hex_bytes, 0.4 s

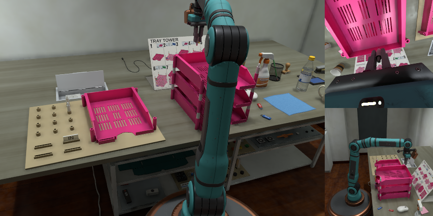R 193 399 1333, 0 100 0, -94 -1 -35, 14. Camera 734, 2 52 85, 100 -4 0

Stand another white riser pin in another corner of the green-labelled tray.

79C34E832800800800FDF
